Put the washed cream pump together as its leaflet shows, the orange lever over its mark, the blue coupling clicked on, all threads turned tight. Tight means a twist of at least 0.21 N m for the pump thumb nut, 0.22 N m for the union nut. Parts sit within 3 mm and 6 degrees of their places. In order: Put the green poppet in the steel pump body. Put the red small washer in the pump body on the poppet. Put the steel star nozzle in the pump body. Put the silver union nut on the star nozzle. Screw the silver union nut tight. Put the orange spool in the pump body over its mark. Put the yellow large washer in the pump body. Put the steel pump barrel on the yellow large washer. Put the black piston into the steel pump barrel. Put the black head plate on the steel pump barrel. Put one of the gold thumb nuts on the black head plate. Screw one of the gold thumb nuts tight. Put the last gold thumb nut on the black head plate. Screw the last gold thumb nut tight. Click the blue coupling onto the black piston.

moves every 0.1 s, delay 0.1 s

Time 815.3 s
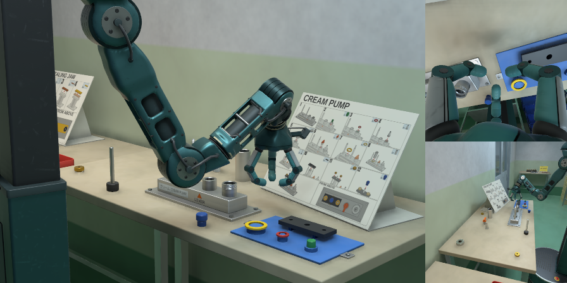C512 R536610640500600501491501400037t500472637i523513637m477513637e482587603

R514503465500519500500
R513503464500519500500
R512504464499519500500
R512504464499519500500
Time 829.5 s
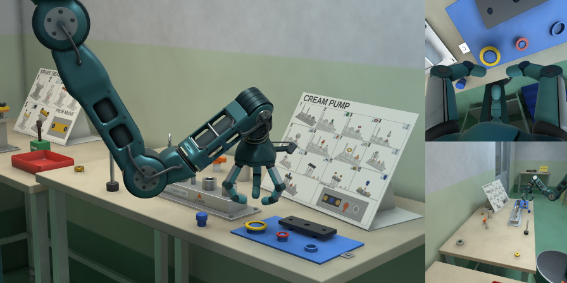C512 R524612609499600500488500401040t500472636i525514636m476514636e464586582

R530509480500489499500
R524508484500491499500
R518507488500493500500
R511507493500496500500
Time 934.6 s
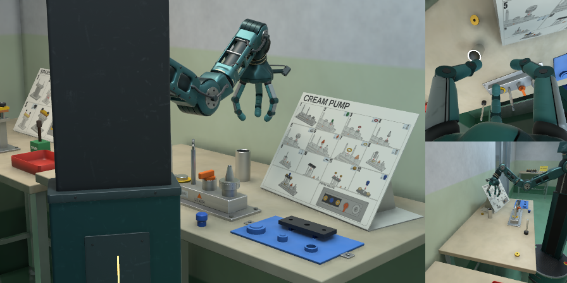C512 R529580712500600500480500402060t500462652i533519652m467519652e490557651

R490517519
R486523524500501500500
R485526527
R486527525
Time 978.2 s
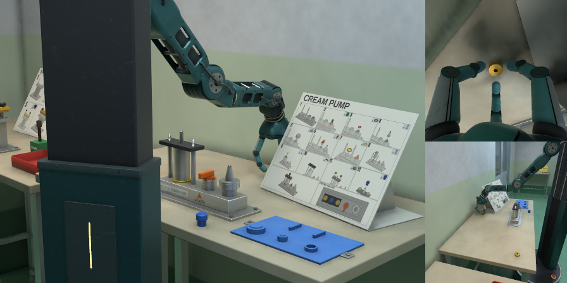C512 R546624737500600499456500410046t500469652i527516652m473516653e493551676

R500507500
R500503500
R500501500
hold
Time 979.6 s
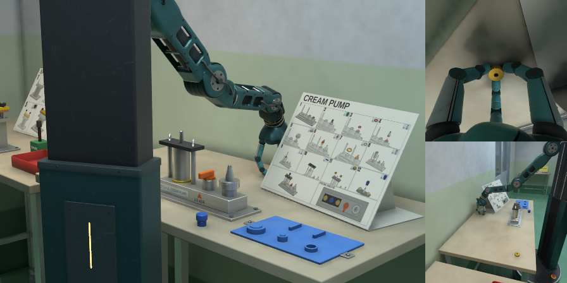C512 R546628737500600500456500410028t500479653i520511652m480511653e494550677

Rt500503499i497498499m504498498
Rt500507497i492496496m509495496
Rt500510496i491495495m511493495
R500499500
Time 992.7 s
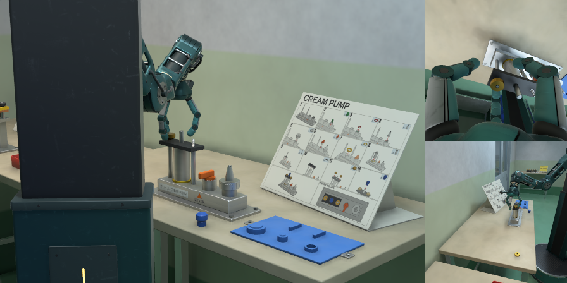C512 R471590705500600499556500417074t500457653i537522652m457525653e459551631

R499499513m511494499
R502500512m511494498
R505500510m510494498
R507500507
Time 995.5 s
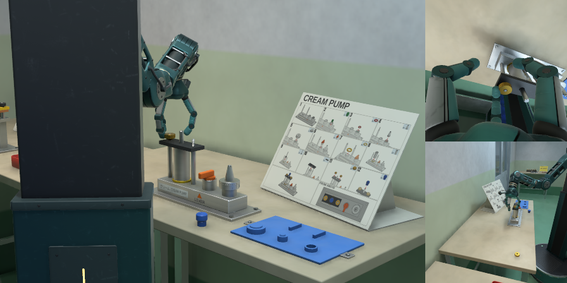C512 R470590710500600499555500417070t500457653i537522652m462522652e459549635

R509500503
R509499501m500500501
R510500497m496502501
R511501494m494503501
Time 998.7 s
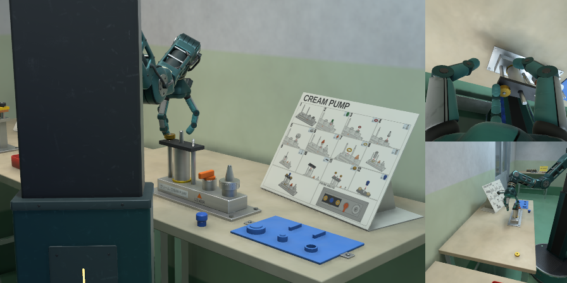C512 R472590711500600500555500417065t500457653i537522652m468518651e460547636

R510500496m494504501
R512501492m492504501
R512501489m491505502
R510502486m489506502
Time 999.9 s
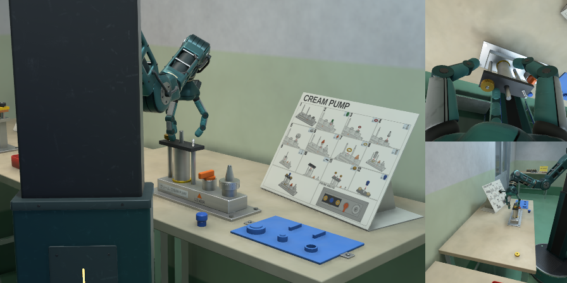C512 R477590703500600500555500417076t500457653i537522652m455526654e462552630

R490500504m505497499
R489500507m504497500
R489500510m505497500
R490500513m507496499
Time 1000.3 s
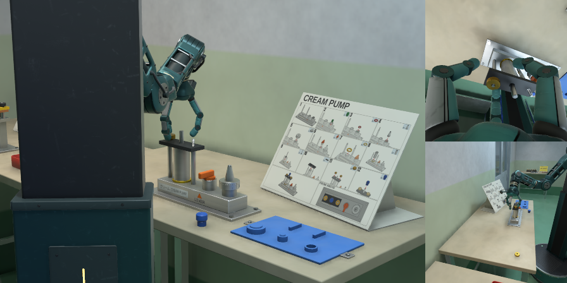C512 R473590703500600500556500417074t500457653i537522652m458524653e460552631

R493500514m509495499
R497499514m510494499
R501499512m511494498
R504499511m510494498
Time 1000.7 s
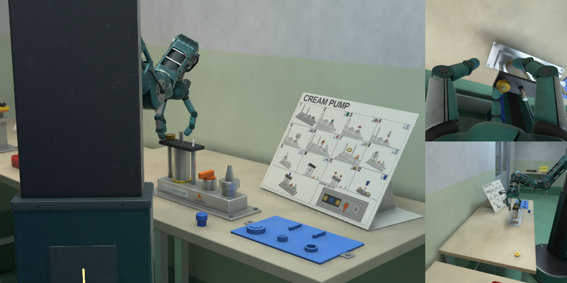C512 R470590708500600499555500417073t500457653i537522652m458524653e459550634

R506499508m509495498
R508500505
R509500502m500500501
R509500499m495503501
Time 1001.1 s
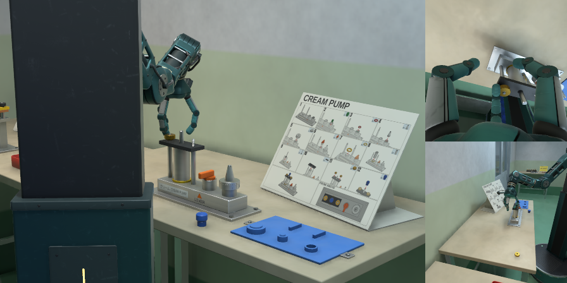C512 R472590711500600500555500417065t500457653i537522652m468518651e460547636

R510500496m494504501
R511501493m493504501
R512501489m491505502
R510502486m490506502
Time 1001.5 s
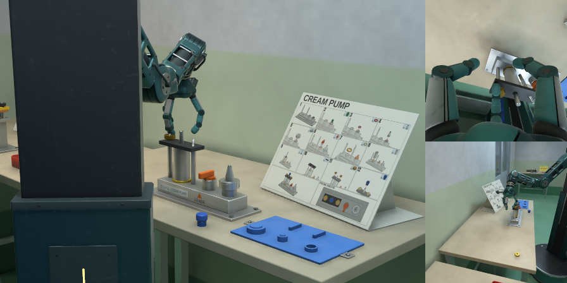C512 R475589711500600500555500416065t500457653i537522652m469518651e462547636

R507502485m488507502
R503502486m487507502
R499502487m487508502
R496502489m488507501
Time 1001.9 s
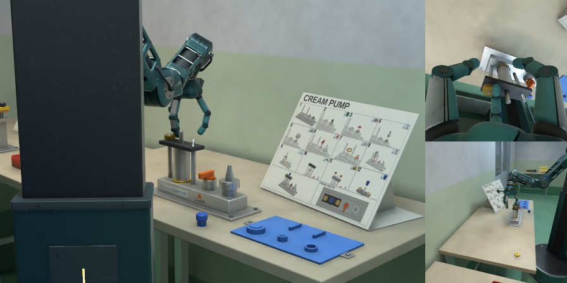C512 R479589706500600500555500417067t500457653i537522652m466520652e463549633

R494501492
R493500496m498501500
R492501498m505497499
R491500501m507496499
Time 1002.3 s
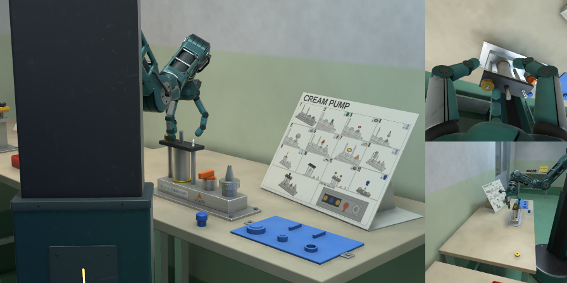C512 R477590703500600500555500417076t500457653i537522652m455526653e462551630

R490500504
R489500507m505497500
R489499510m506497500
R490499512m508496500
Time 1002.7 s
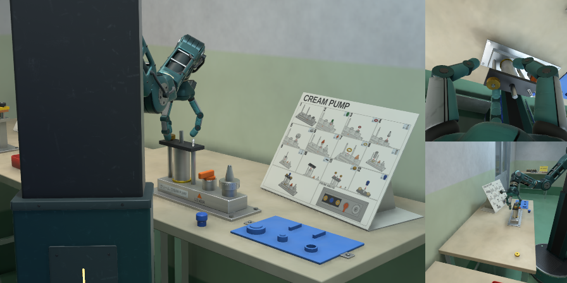C512 R473590703500600500556500417074t500457653i537522652m457525653e460552631

R493500514m509495499
R497500514m511494499
R500500512m511493498
R503499510m511494498
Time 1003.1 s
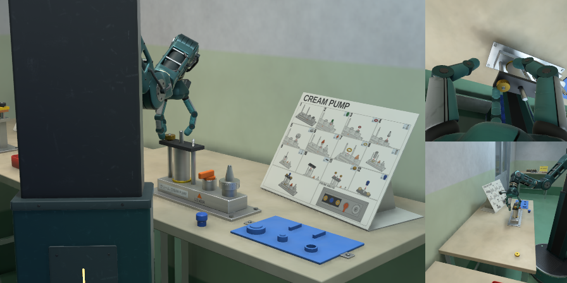C512 R470590708500600499555500417073t500457653i537522652m458524653e459550634

R506499508m509495498
R508500505
R509500502m497502501
R509499500m494503501
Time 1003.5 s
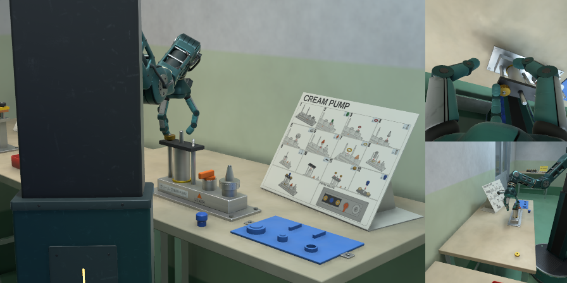C512 R472590711500600500555500417065t500457653i537522652m469518651e460547636

R510500496m493504501
R510501494m493504501
Rm493504502
R503502496m491505502
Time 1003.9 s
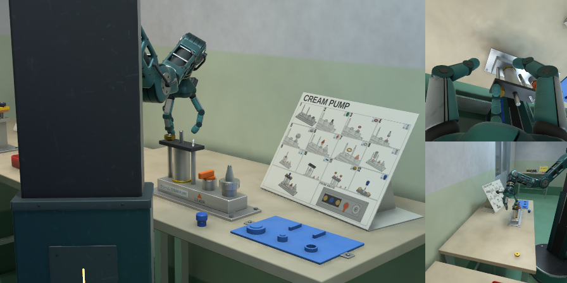C512 R475589711500600500555500416066t500457653i537522652m467519651e462547636

Rm491505502
Rm490506502
Rm489506502
R501503494m488507501
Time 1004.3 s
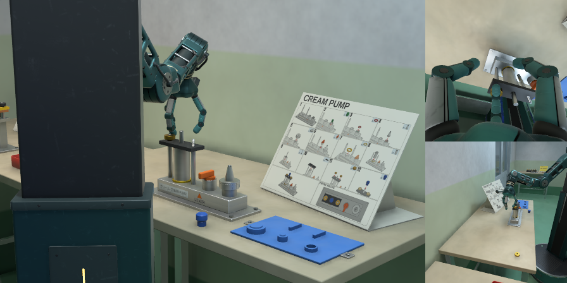C512 R476589711500600500555500416067t500457653i537522652m467519652e462547636

R504503490m488507501
R506503486m487508501
R506503484m485509502
R502503485m484509502
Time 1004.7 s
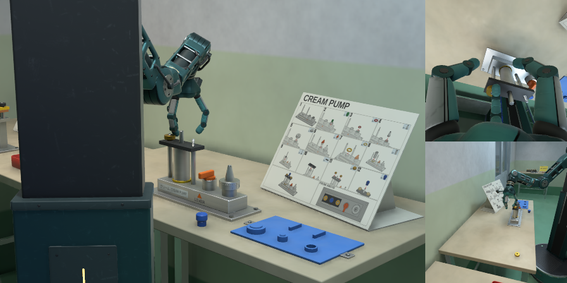C512 R479589708500600500555500416066t500457653i537522652m467519652e463548635

R498502487m484509502
R495503489m486508501
R493502492
R493500496m506497499
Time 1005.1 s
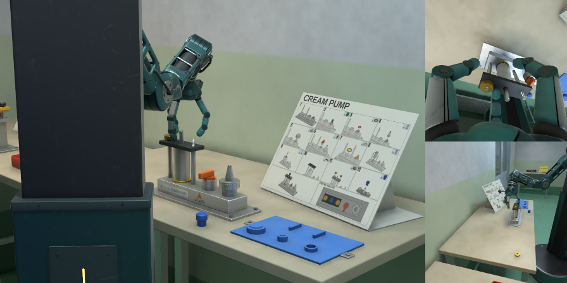C512 R478590703500600500555500417078t500457653i537522652m452528654e463550631

R492500498m510494499
R491500501m510494499
R490500504
R489500507
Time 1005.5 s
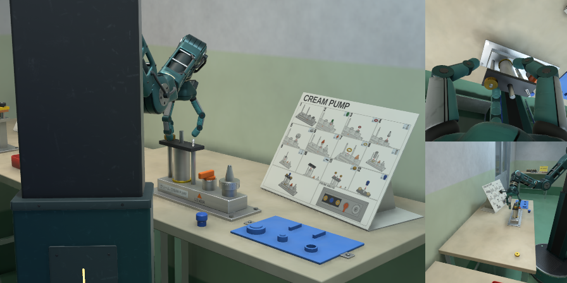C512 R475590703500600500555500417073t500457653i537522652m459524653e461552630

R489499511m505497499
R490499514m507496499
R494500514m509495499
R498500513m511494499
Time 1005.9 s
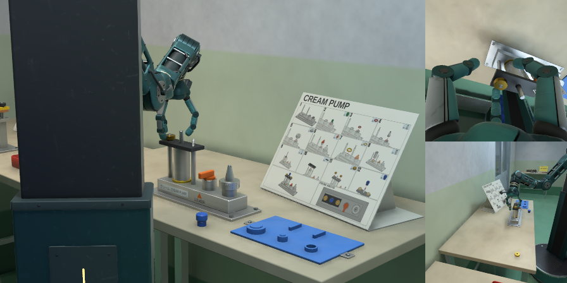C512 R470590706500600499556500417075t500457653i537522652m456525653e459551632

R502500512m511493499
R504499510m509495499
R507499507m508495499
R508500504m501500500
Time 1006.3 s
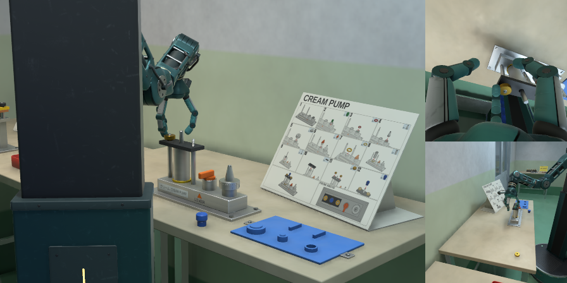C512 R471590711500600500555500417066t500457653i537522652m467519652e459548635

R508500502m496502500
R509500498m494503501
R511500495m494503501
R512501492m493504501
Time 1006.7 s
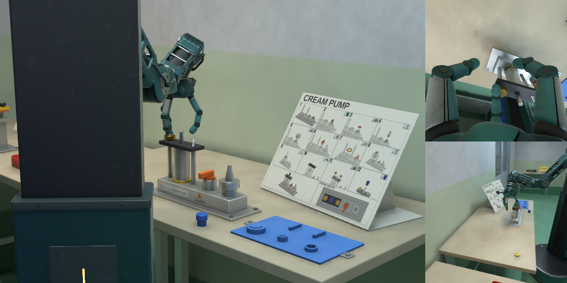C512 R474589712500600500555500417066t500457653i537522652m467519652e461547636

R511502489
R510503486m491505501
R507503485m489506502
R503503486m488507502
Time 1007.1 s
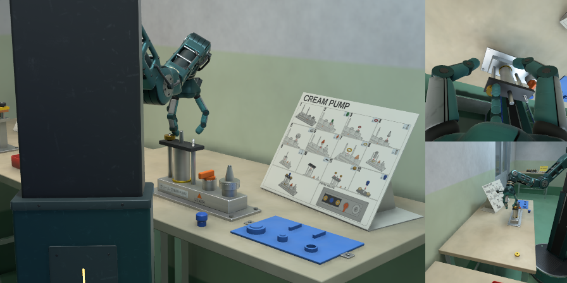C512 R478589708500600500555500416065t500457653i537522652m468518651e463548635

R498502487m487507502
R492501488500498500500m489506501
R486501487500494500500
R483500488500489500500m502499500
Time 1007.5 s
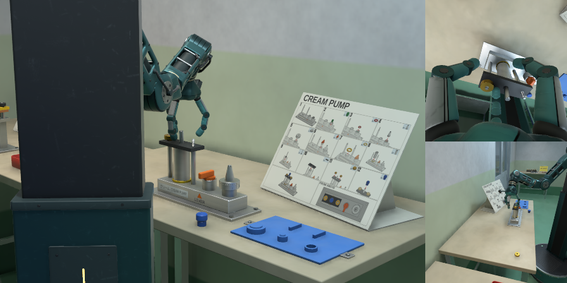C512 R477589703500600500557500418075t500457653i537522652m456525653e463551631

R483500488499485500500m506496499
R487500490499486500500m507496499
R494500495500493500500
Rm502499500
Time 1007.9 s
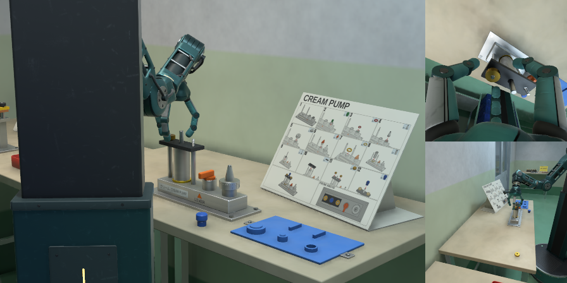C512 R471589698500600500571500430071t500457653i537522652m461522652e460553628

hold
hold
R499501499500494500500t500505500i496498500m504498500
R497501498500487500500
R496501497500484500500t500505500i496498500m504498500
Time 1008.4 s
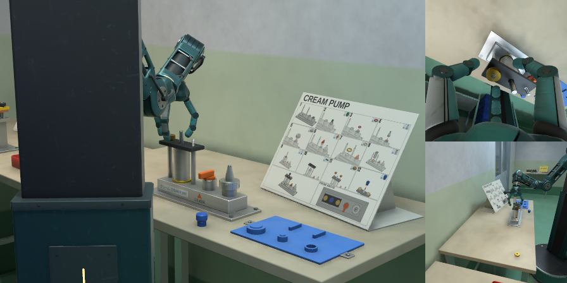C512 R471590698500600500573500432068t500458653i537521652m463521652e460553628

R496500498500486500500t500505500i496498500m504498500
R497501499500491500500t500505500i496498500m504498500
Rt500505500i496498500m504498500
R500500499t500505500i496498500m504498500
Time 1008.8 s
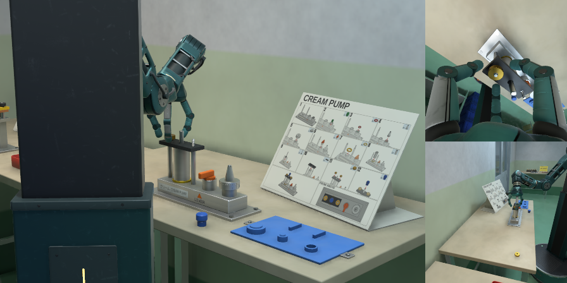C512 R469590697500600500585500447056t500465653i532518652m468519652e461552630

Rt500505500i496498500m504498500
Rt500505500i496498500m504498500
Rt500505500i496498500m504498500
Rt500505500i496498500m504498500
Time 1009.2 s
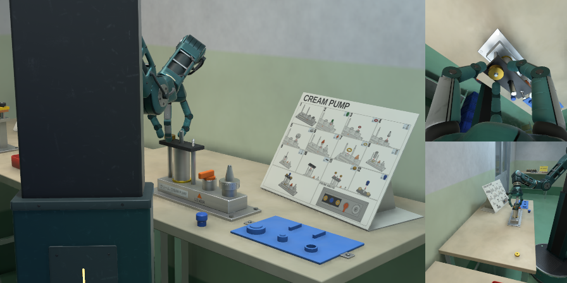C512 R469590697500600500585500448045t500471653i527516652m472516652e461552630

Rt500505500i496498500m504498500
Rt500505500i496498500m504498500
Rt500505500i496498500m504498500
Rt500503500i496498500m504498500
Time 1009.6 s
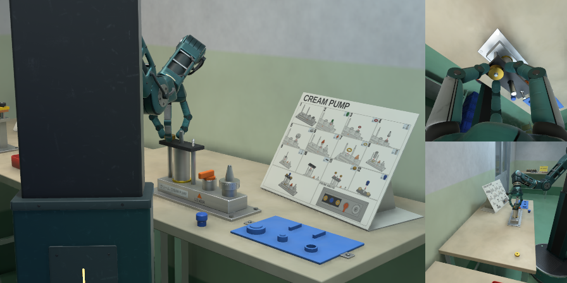C512 R469590697500600500585500448034t500478653i523513652m477513652e461552630

Rt500500499i496498500m504498500
Rt500499499i496498500m504498500
Ri498499500m504498500
Ri501500500m504498500
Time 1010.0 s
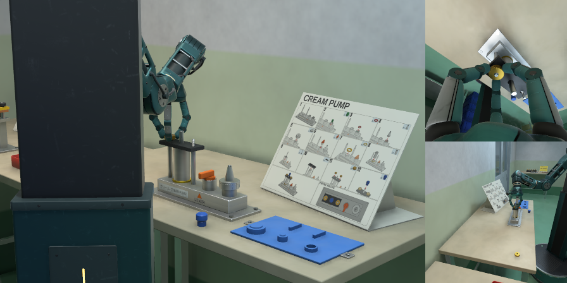C512 R469590697500600500585500448027t500478652i519511653m481511652e461552630

R500500500t500508497i490494495m509495495
Rt500514494i482490490m516491490
R500500501500501500500t500515493i480489489m518490489
R500499500500508500500t500516493i479488488m520488488
R500499500500515500500t500516493
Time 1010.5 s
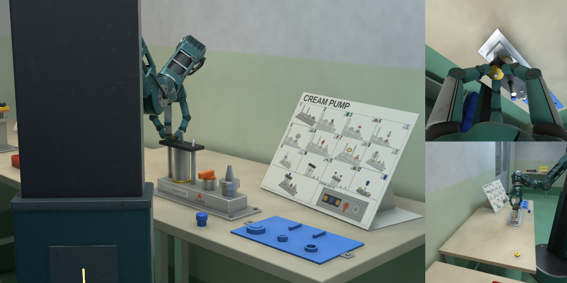C512 R470590697500600500585500447023t500480651i517510652m483510652e461552630

R500499500500518500500t500517492i478487487m522488487
R500499500500519500500t500519490i475486484m524486484
R500499500500520500500t500521489i473484482m527485482
R500499500500520500500t500522488i472484481m528484481
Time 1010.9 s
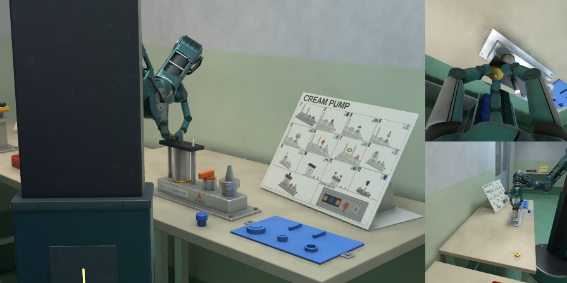C512 R470590697500600500570500429023t500480652i517510652m483510652e459555627

R499499500500519500500i472484481
R499499500501519500500m528484480
R499499500501519500500
R499499500500520499500
